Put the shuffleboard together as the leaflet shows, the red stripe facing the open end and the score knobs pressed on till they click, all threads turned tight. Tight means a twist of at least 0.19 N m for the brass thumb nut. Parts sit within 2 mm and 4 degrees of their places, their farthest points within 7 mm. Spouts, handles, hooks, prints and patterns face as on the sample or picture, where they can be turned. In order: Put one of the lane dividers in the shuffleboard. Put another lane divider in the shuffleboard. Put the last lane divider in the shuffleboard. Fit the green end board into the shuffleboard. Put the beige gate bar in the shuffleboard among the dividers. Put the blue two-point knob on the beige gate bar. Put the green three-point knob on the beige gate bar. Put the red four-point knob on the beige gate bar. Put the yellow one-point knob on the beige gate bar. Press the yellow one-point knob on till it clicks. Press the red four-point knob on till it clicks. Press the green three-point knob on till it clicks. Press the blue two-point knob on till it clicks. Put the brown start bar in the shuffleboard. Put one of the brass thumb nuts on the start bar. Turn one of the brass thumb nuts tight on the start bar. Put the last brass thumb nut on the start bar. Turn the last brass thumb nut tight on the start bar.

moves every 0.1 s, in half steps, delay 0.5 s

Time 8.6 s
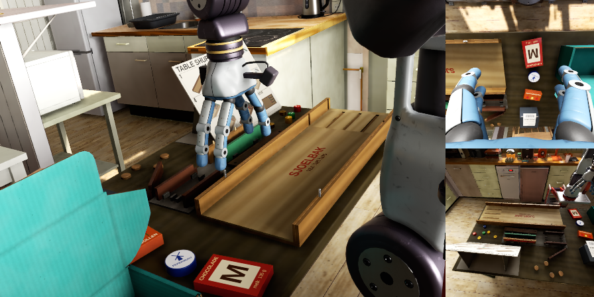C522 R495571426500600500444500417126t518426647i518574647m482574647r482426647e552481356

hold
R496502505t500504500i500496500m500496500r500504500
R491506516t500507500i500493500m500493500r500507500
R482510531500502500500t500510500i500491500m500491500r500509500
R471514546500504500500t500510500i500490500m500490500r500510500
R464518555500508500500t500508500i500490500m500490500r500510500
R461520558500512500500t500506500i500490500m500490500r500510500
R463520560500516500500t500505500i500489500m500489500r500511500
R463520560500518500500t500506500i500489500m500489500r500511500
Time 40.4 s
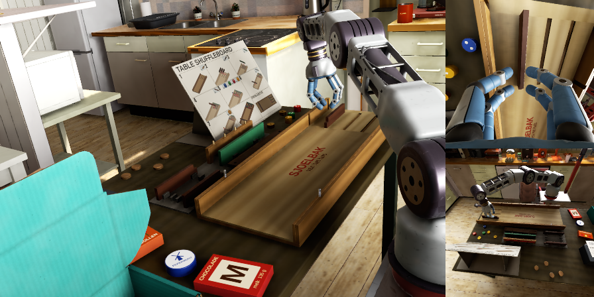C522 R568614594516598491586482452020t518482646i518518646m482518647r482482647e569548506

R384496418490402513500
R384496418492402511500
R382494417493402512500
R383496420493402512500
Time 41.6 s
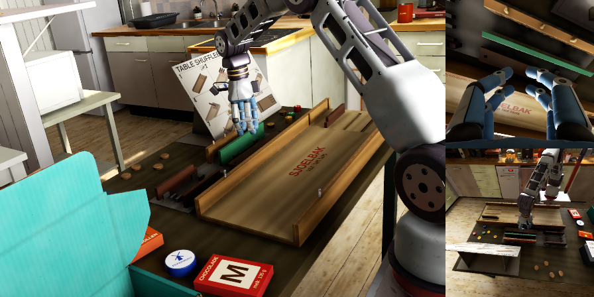C522 R499610545506600497515502599020t518482646i518518646m482518647r482482647e541512472

R410502437499446504500
R419506445499466502500
R437514458499484502500
R456522469
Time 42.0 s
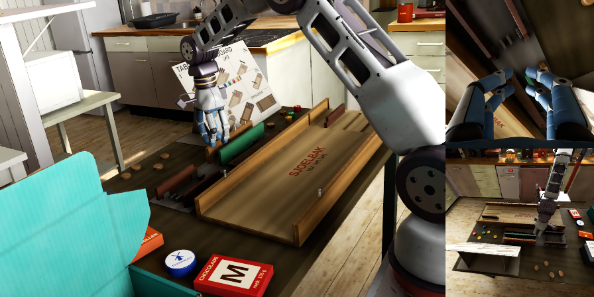C522 R476610529503600499449502586020t518482646i518518646m482518647r482482647e532510464

R476524485
R490518493500500500500
hold
hold
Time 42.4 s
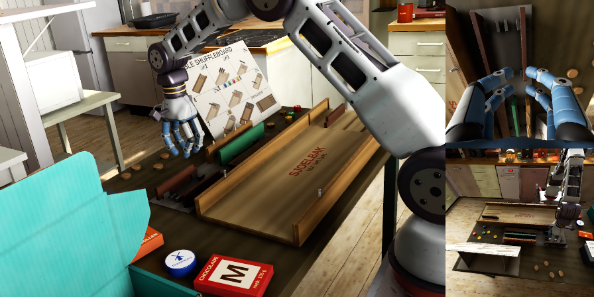C522 R457610516501600500419501559020t518482646i518518646m482518647r482482647e523512458

R502500501
hold
hold
hold
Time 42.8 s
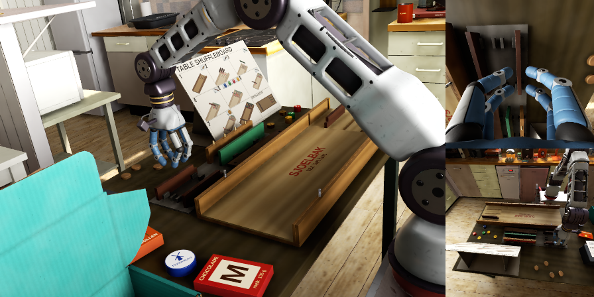C522 R451614512500600500418500557020t518482646i518518646m482518647r482482647e519515457

R501512498
R500526497
R500544497
R501550498
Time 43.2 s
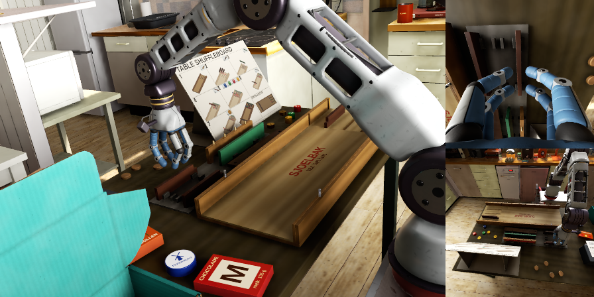C522 R451614512500600500418500557020t518482646i518518646m482518647r482482647e519515457

R501542498
R501526498
R500512500
hold
hold
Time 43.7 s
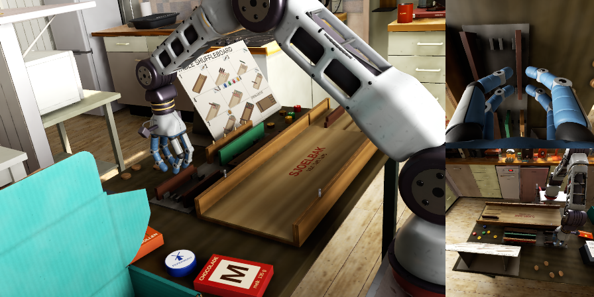C522 R451619511500600500418500557020t518482646i518518646m482518647r482482647e518516458

hold
Rt500503500i500497500m500496500r500503500
Rt500504500i500496500m500495500r500505500
Rt500504500i500496500m500495500r500505500
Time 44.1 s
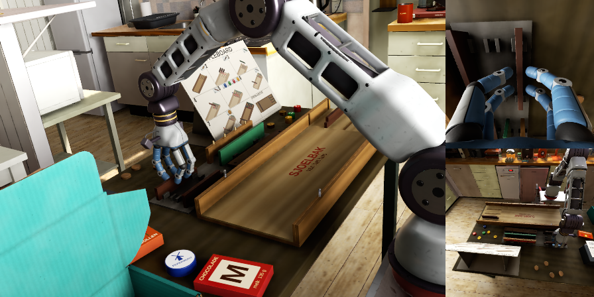C522 R451625511500600500418500557020t518482646i518518646m482518647r482482647e516518459

Rt500504500i500496500m500495500r500505500
Rt500504500i500496500m500495500r500505500
Rt500504500i500496500m500495500r500505500
Rt500502500i500495500m500499499r500500499
Rt500504498i500494497m500492496r500508496
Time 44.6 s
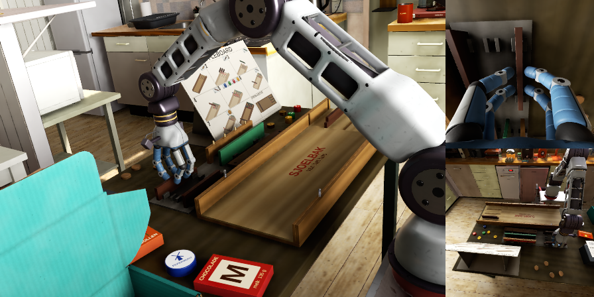C522 R451625511500600500418500557014t518485646i518515646m482515647r482485647e516518459

Rt500509496i500487494m500485493r500515493
Rt500513493i500482490m500479490r500521490
R500494500i500482491m500480491
R500484500
R502462501t500512495
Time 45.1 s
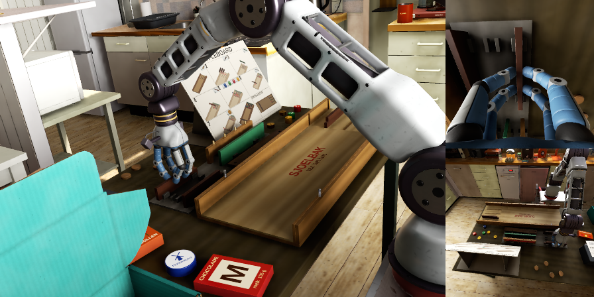C522 R451625511500600500418500557008t518488647i518512647m482512647r482488647e516518459

R508440503r500519491
R524428511500508500500
R546430522500516500500
R574448535500532500500
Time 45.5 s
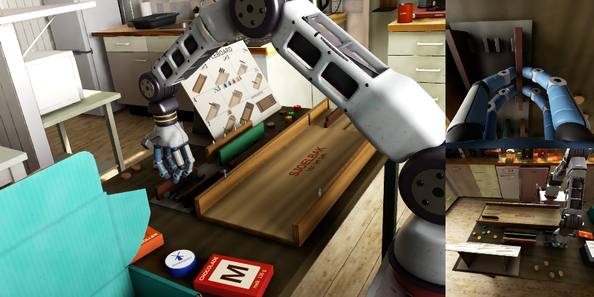C522 R451625511500600500418500557005t518490646i518510646m482510646r482490646e517518459

R595470546500548500500
R613488552500566500500
R621496558500578500500
R626498559501584498500
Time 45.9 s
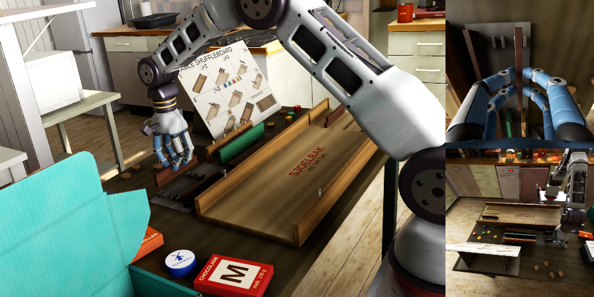C522 R454613512500600500420500559005t518490646i518510646m482510646r482490646e522512457

R626502559501586498500
R626500559501586498500
R626500559500586500500
R626500559500586500500
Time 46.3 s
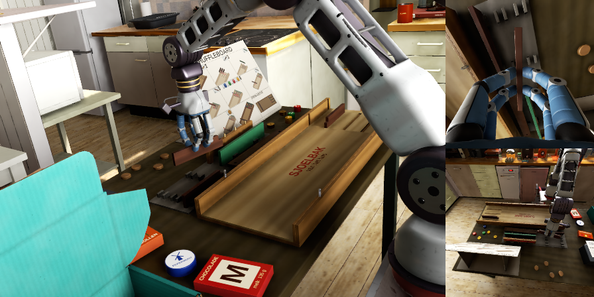C522 R471607521500600500440500580005t518490646i518510646m482510646r482490646e531507458

R626498559501586498500
R626500559500586497500
R626500559500586497500
R626502559500586500500
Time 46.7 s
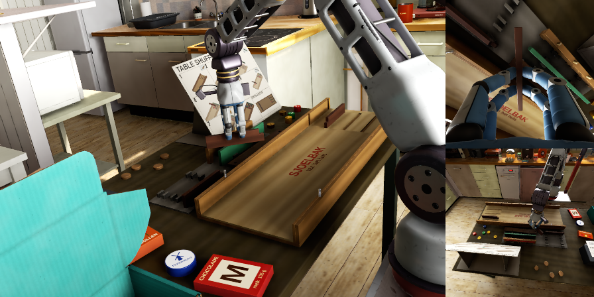C522 R496607532500600500495500600005t518490646i518510646m482510646r482490646e544503462

R623500559501584498500
R624498561501584498500
R626500559501586498500
R626500559500586500500
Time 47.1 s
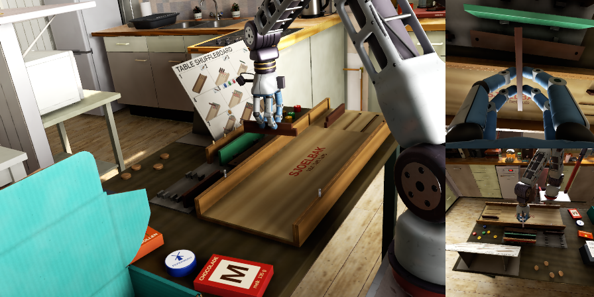C522 R521607545500600500553500585005t518490646i518510646m482510646r482490646e555502467

R624500558500586500500
R624500558501584498500
R626500559501582498500
R620504557500570497500
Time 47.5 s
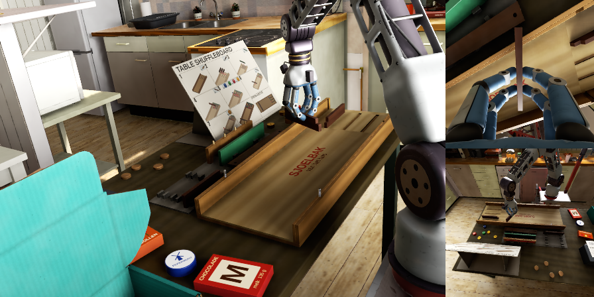C522 R546607557500600500591500541005t518490646i518510646m482510646r482490646e565505473

R614512555498552499500
R595526546501532498500
R575544536501518498500
R546552522
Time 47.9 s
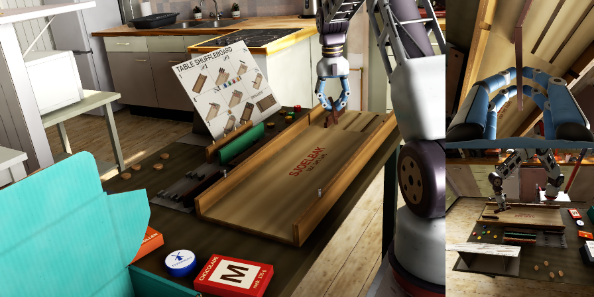C522 R572607569499600500598501482005t518490646i518510646m482510646r482490646e577510481

R524552511500502500500
R508538503
R502524501
R499512502
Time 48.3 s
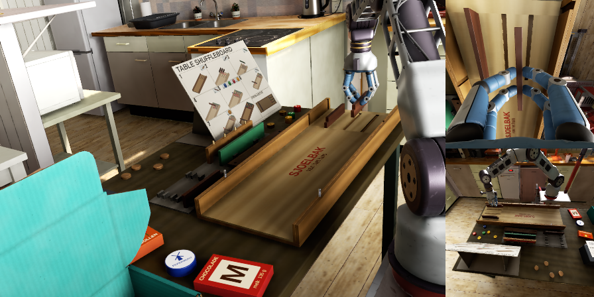C522 R595609580499600500584500446005t518490646i518510646m482510646r482490646e587520490

hold
hold
hold
hold
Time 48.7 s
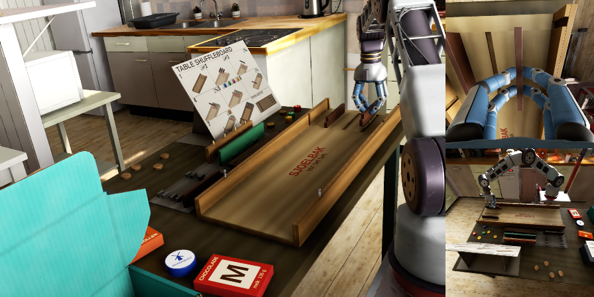C522 R601619583499600500582500443005t518490646i518510646m482510646r482490646e591526494

hold
R502502497500498500500
R504504495
R502506497502498501500
hold
R500506500
R500508500
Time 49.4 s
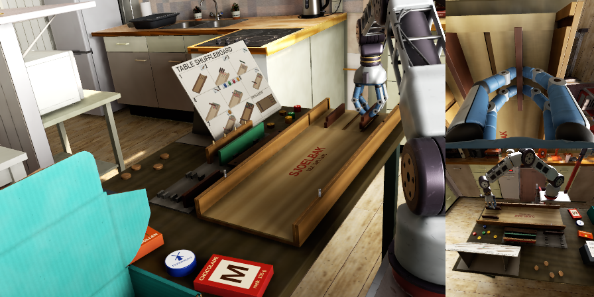C522 R601621583500600500582500443005t518490646i518510646m482510646r482490646e591527494

R501510498
R501506498
R501508498
R500510500
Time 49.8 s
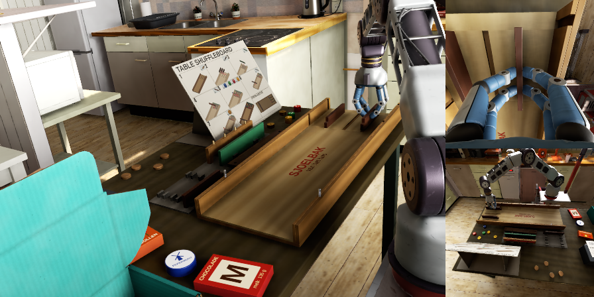C522 R601622582499600501583501444005t518490646i518510646m482510646r482490646e591526494

R500512500
R500512500
hold
hold
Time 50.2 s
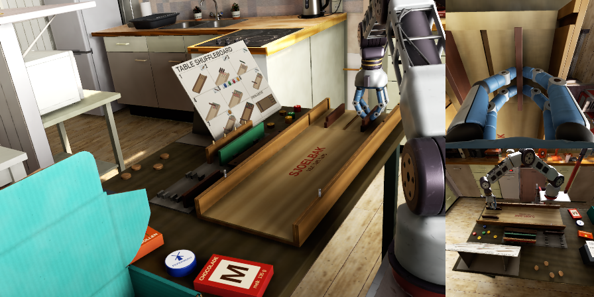C522 R601623582499600501583501444005t518490646i518510646m482510646r482489646e591527494

R500510500t500506497i500491496m500490496r500510496
R500506500t501500500i500499500m500499500r500501500
R500504500t500499500i500501500m500501500r500499500
R500502500
Rt500499500r500499500
R500500500t500499500i500501500m500501500
Rt500495500i500505500m500505500r500495500
R500496500t500494500i500506500m500507500r500494500
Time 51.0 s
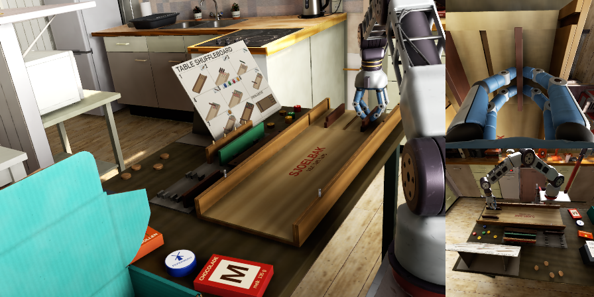C522 R601624582499600501583501444008t519488646i518512646m482512646r482488646e591527494

R500486500t500496500r500496500
R498472499m500503500
R488460493501498498500
R472452481500496500500
R445458464500486500500
R420470450500470500500i500500501
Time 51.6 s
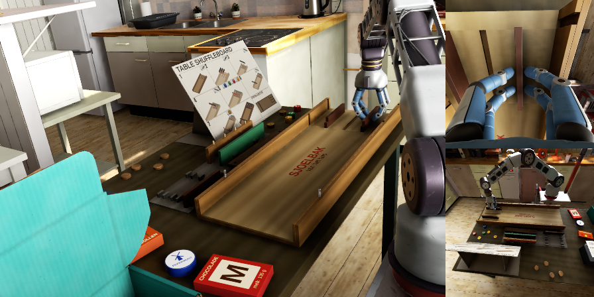C522 R601623582499600501583501444018t519483646i518517646m482517646r482483646e591527494

R398484436498446499500
R388492429498426499500
R382496424500410500500
R377496423500404500500
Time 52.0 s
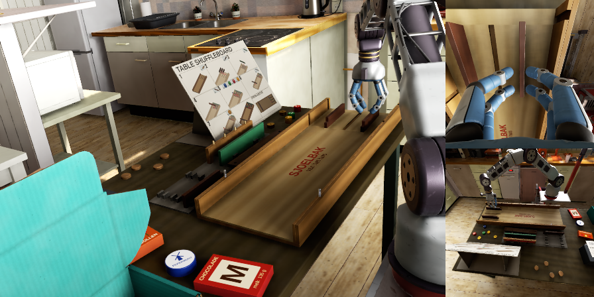C522 R598615580499600501584501446020t519482646i518518646m482518646r482482646e590522491

R377494423499402502500
R377496423499402502500
R379494422499400502500
R377496421500400500500
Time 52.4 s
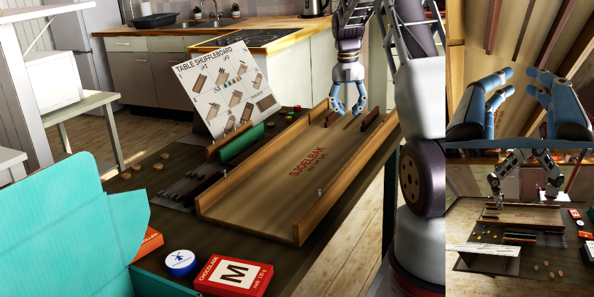C522 R577612567500600501599500483020t519482646i518518647m482518646r482482646e580511482

R379496422498402499500
R377496423497402500500
R377496423497402500500
R379496422499402502500
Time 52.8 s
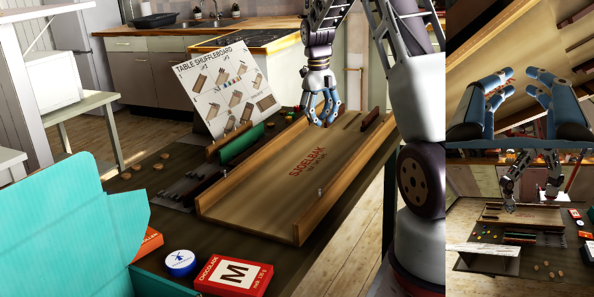C522 R553611551500600501587500549020t519482646i518518647m482518646r482482646e570502471

R379496422499402502500
R379494425499400502500
R379496425499402502500
R382496424499406502500
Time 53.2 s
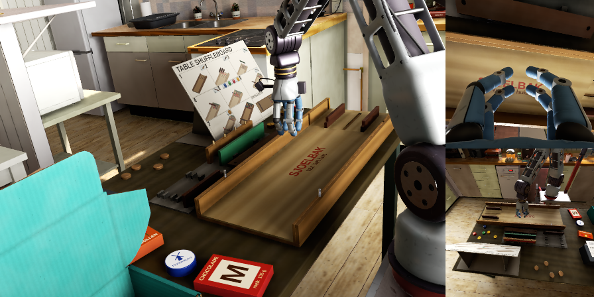C522 R525610533500600500527499596020t519482646i518518647m482518646r482482646e557497460

R388498429497416500500
R396498435497430500500
R408502443499452502500
R418506449500472503500
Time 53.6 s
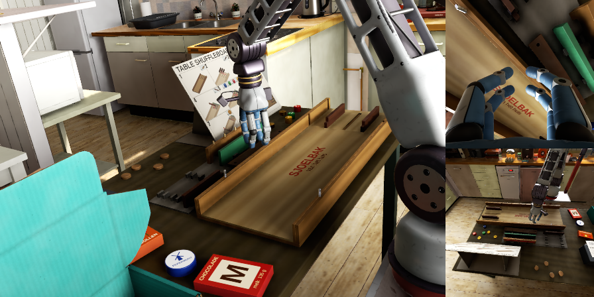C522 R504609520500600501468499595020t519482646i518518647m482518646r482482646e550496454

R439518462500488500500
R459524474500496500500
R481522488
R494516495
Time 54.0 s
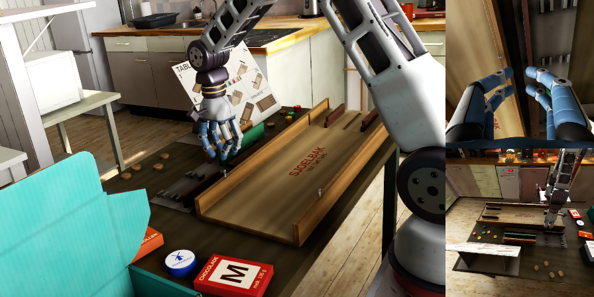C522 R482609505500600500423500564020t519482646i518518647m482518646r482482646e540497449

R500508500
hold
hold
hold
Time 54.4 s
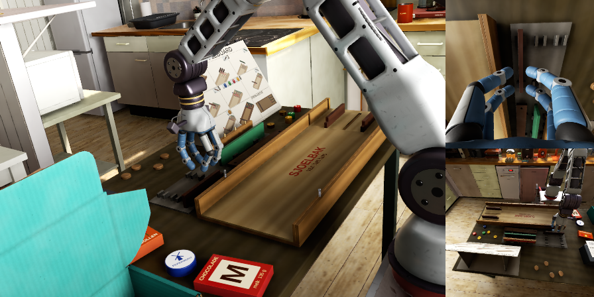C522 R471612498500600500418500557020t519482646i518518647m482518646r482482646e533500447

R500512500
R500526500
R500542500
R500548500499500502500
R500544500
